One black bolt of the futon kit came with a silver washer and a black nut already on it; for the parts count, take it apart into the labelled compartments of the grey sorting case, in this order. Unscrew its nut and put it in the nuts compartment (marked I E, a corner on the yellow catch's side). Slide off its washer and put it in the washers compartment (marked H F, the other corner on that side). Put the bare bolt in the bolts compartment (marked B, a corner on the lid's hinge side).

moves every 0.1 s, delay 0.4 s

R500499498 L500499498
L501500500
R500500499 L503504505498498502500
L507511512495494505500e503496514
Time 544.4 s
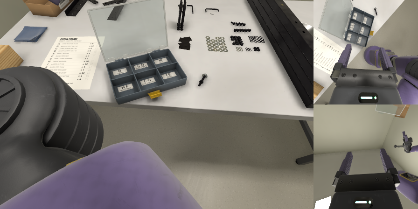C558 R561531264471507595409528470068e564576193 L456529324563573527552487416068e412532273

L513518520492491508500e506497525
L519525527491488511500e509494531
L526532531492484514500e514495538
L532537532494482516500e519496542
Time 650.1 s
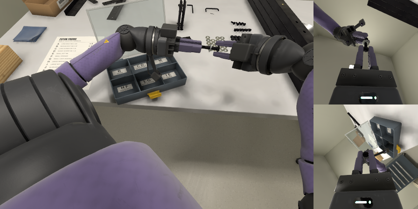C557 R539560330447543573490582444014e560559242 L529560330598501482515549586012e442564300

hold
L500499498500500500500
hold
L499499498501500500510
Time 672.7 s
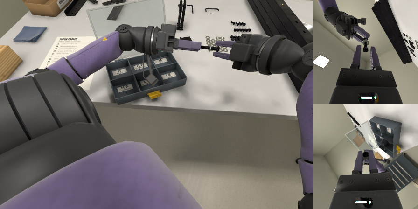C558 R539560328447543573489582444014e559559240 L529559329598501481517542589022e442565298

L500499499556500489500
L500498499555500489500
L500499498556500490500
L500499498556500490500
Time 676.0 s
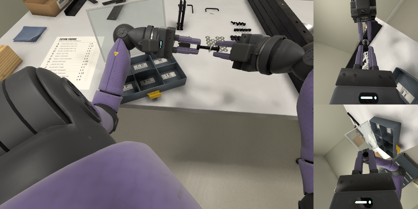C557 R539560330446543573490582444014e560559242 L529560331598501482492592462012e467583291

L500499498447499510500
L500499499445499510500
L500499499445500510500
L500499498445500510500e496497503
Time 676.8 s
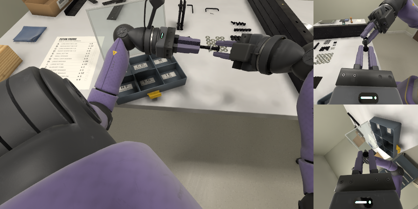C557 R539560330447543573490582444014e560559242 L529560331598500482482492402012e463582291

L500499498445500511500e493495505
L500499498445499511500
L500499498444499511500
L500499498445500510500
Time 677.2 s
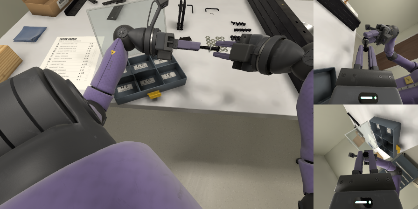C557 R539560330447543573490582444014e560559242 L529560331598501482490419442012e458580292

L500500498445500510500
L500500498445500511500e492492506
L500499498445500511500
L500499498445500511500
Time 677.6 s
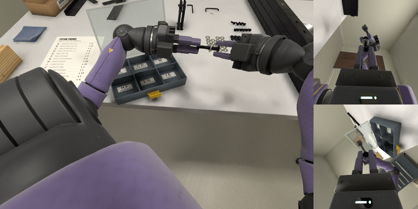C557 R539560330447543573490582444014e560559242 L528560331598500482504403523012e454578293

L500499498445500511500
L500499498445500511500
L500499498445500510500
L500500498445500510500e493487508
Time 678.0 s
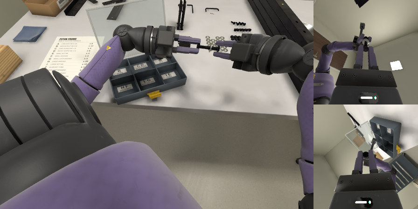C557 R539560330447543573490582444014e560559242 L529560331598500483516455588012e449574295

L500499498445500510500
L500499498450500510500
L500499498471500506500
L500499498491500502500
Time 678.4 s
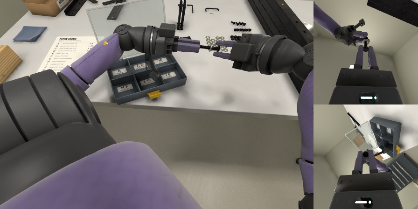C557 R539560330447543573490582444014e560559242 L529560331598500483516538591012e443567298

hold
hold
L500499498501501500510
hold
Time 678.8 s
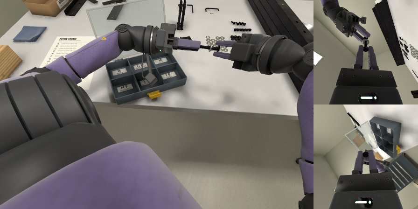C557 R539560330447543573490582444014e560559242 L529560331598501483510577563012e441563300

L500499498501500500500
hold
L499499498506500499500
L499499498527500495500
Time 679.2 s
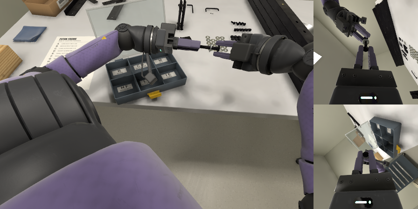C557 R539560330447543573490582444014e560559242 L529559331598501482511577563020e441563300

L499499498547500491500
L500499498554501490500e515519494
L500499498556501490500
L500499498556500489500
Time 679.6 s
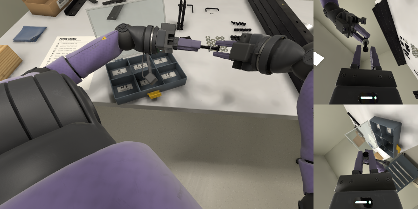C557 R539560330446543573490582444014e560559242 L528560331598501482513564576022e442564299

L499499498556500489500
L500499498556500490500
L500499498556500490500
L500499499556501490500
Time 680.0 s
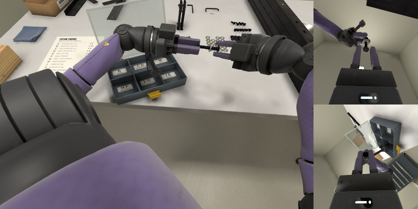C557 R539560330447543573490582444014e560559242 L529560330598501482518484597022e447572296

L500499499556501490500
L499499498556500489500e516510497
L499499498556500489500
L500499498556500490500
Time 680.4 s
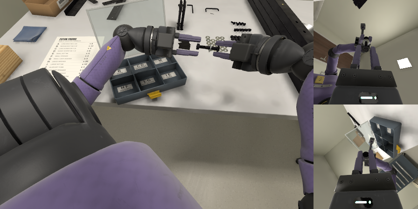C557 R539560330447543573490582444014e560559242 L529560331598501482510414550022e452576294

L500499498555501490500
L500499498556501490500
L500499499556500489500
L500498498556501489500
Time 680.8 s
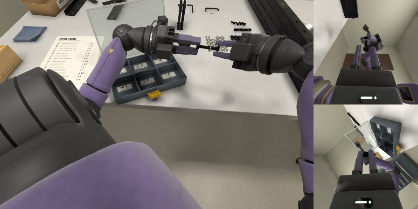C557 R539560330447543573490582444014e560559242 L528560330598501482495406467022e457580292

L500499498556501490500e513503500
L500499499556500490500
L500499499556500490500
L500499498556501490500
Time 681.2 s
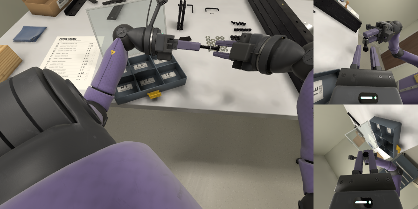C557 R539560330447543573490582444014e560559242 L528559330598501482483465408022e461582291

L500499498556501489500
L499499498556501489500
L499499499551501491500
L500499499530500495500e508500502
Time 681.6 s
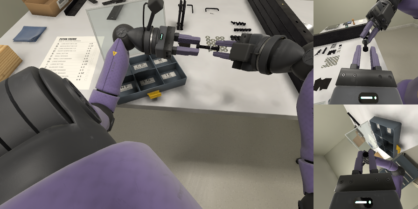C557 R539560330447543573490582444014e560559242 L528560330598501482485558420022e465583291

hold
L500499498501500500500
hold
L500499498500500500487
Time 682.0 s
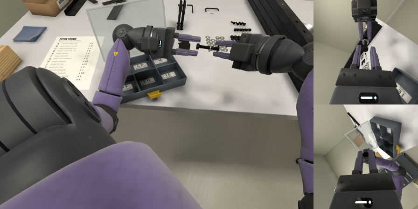C557 R539560330447543573490582444014e560559242 L528560331598501482493593465022e468584290

hold
hold
hold
hold
hold
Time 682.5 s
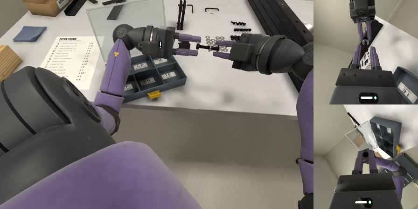C557 R539560330447543573490582444014e560559242 L528560330598501482493594466018e468584290

hold
L499499498500500500490
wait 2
L500499499
hold
L500499498495500501500
L499499498474500505500
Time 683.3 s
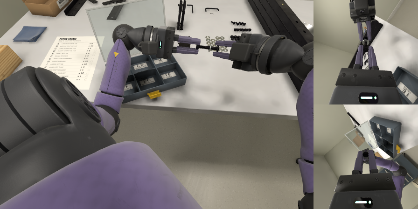C557 R539560330446543573490582444014e560559242 L528560330598501482493594466012e468584290

L499499498454500508500
L499499499446499510500
L500499499445499510500
L499499498445499510500e496498503
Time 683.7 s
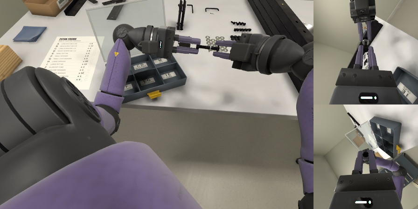C557 R539560330446543573490582444014e560559242 L528560330598501482490586450012e467584290

L499500498445500511500
L500499498445500510500
L500499498444499511500
L499500498444499511500
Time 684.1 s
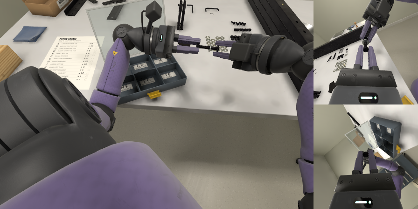C557 R539560330446543573490582444014e560559242 L528559331598501482482518403012e464583291

L499500498445500510500e494496503
L499499498445500510500
L500499498445500511500
L500499498444500511500
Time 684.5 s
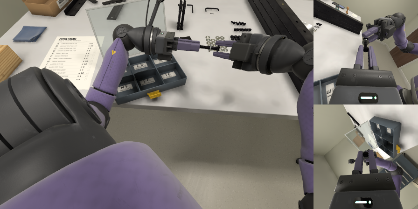C557 R539560330446543572490582444014e560559242 L528559330598501482487437424012e460581292

L499499498444500511500
L499499498445500511500e492493505
L499499498445500511500
L500499498445500510500
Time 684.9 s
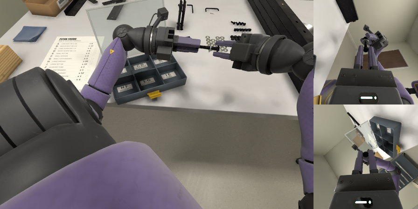C557 R539560330446543573490582444014e560559242 L528559331598500482500400498012e456579293

L499500498445500510500
L499499498444500511500
L499499498445500511500
L499499498445500511500e492487508
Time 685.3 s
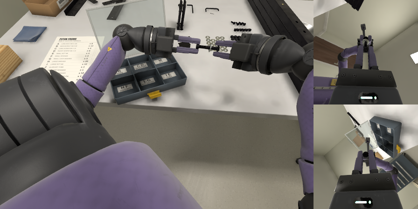C557 R539560330446543573490582444014e560559242 L528559331598500482513434574012e451576294

L500499498445500510500
L500499498445500510500
L499499498450500510500
L499499498471500506500
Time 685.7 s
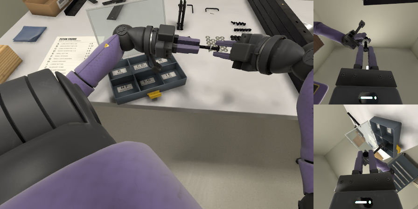C557 R539560330447543573490582444014e560559242 L528560331598501483517515597012e445570297

L499499498491500502500
L500499498499501500500
hold
L499499498500500500500
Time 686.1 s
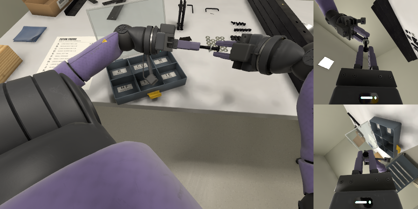C557 R539560330447543573490582444014e560559242 L528560331598501483511573568012e441564299

L499499498
hold
L500499498500500500510
hold
